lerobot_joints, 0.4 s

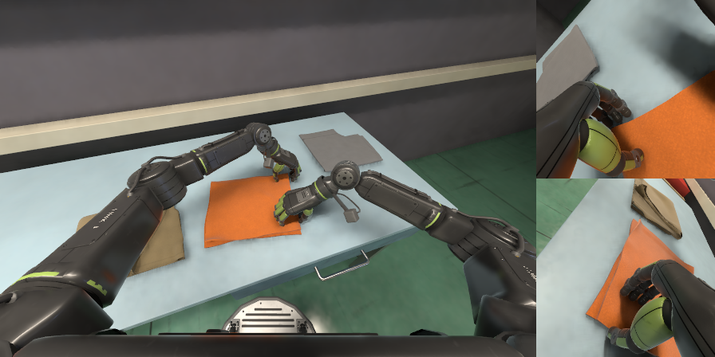R joints 51 45 -63 110 93 -64 -47, 374 -76 859, -1 10 -100, -14 99 10, 45, tips 15 17 125, 21 77 125, 4 77 125, -12 78 122, -28 79 110. L joints 72 7 -77 57 90 -61 -38, 553 -65 860, -1 5 -100, -15 99 5, 46, tips 15 -16 124, 21 -77 126, 4 -77 125, -13 -78 122, -28 -79 109. Torso joints 411. Base. Head 0 49. Camera 102 -1 1377, 66 0 -75, 0 -100 0
{"right_j1.pos": 50.5, "right_j2.pos": 44.8, "right_j3.pos": -63.4, "right_j4.pos": 109.7, "right_j5.pos": 92.7, "right_j6.pos": -64.2, "right_j7.pos": -46.5, "right_grip.pos": 47, "right_thumb_x.pos": 15.0, "right_thumb_y.pos": 17.2, "right_thumb_z.pos": 124.7, "right_index_x.pos": 20.7, "right_index_y.pos": 76.7, "right_index_z.pos": 125.4, "right_middle_x.pos": 4.2, "right_middle_y.pos": 77.3, "right_middle_z.pos": 125.0, "right_ring_x.pos": -12.2, "right_ring_y.pos": 77.9, "right_ring_z.pos": 121.7, "right_little_x.pos": -28.0, "right_little_y.pos": 79.3, "right_little_z.pos": 109.6, "left_j1.pos": 71.9, "left_j2.pos": 6.8, "left_j3.pos": -76.9, "left_j4.pos": 56.9, "left_j5.pos": 89.7, "left_j6.pos": -61.0, "left_j7.pos": -38.5, "left_grip.pos": 48, "left_thumb_x.pos": 15.2, "left_thumb_y.pos": -16.5, "left_thumb_z.pos": 124.2, "left_index_x.pos": 21.0, "left_index_y.pos": -77.1, "left_index_z.pos": 125.6, "left_middle_x.pos": 3.9, "left_middle_y.pos": -77.4, "left_middle_z.pos": 125.1, "left_ring_x.pos": -12.7, "left_ring_y.pos": -77.5, "left_ring_z.pos": 121.9, "left_little_x.pos": -27.6, "left_little_y.pos": -79.5, "left_little_z.pos": 109.0, "t1.pos": 410.6, "forward.pos": 0.0, "left.pos": 0.0, "turn_left.pos": 0.0, "pan.pos": 0.1, "tilt.pos": 48.7}

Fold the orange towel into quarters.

{"right_j1.pos": 50.2, "right_j2.pos": 44.6, "right_j3.pos": -63.6, "right_j4.pos": 109.2, "right_j5.pos": 92.5, "right_j6.pos": -63.9, "right_j7.pos": -47.0, "right_grip.pos": 49, "right_thumb_x.pos": 15.0, "right_thumb_y.pos": 15.2, "right_thumb_z.pos": 124.4, "right_index_x.pos": 20.6, "right_index_y.pos": 76.8, "right_index_z.pos": 125.4, "right_middle_x.pos": 4.3, "right_middle_y.pos": 77.4, "right_middle_z.pos": 125.0, "right_ring_x.pos": -12.2, "right_ring_y.pos": 77.9, "right_ring_z.pos": 121.7, "right_little_x.pos": -27.9, "right_little_y.pos": 79.5, "right_little_z.pos": 109.6, "left_j1.pos": 71.3, "left_j2.pos": 6.4, "left_j3.pos": -76.9, "left_j4.pos": 56.0, "left_j5.pos": 89.5, "left_j6.pos": -60.6, "left_j7.pos": -39.3, "left_grip.pos": 48, "left_thumb_x.pos": 15.3, "left_thumb_y.pos": -16.4, "left_thumb_z.pos": 124.2, "left_index_x.pos": 21.0, "left_index_y.pos": -77.1, "left_index_z.pos": 125.5, "left_middle_x.pos": 3.9, "left_middle_y.pos": -77.4, "left_middle_z.pos": 125.1, "left_ring_x.pos": -12.7, "left_ring_y.pos": -77.6, "left_ring_z.pos": 121.8, "left_little_x.pos": -27.6, "left_little_y.pos": -79.6, "left_little_z.pos": 109.0, "t1.pos": 410.4, "forward.pos": 0.0, "left.pos": 0.0, "turn_left.pos": 0.0, "pan.pos": 0.2, "tilt.pos": 48.7}
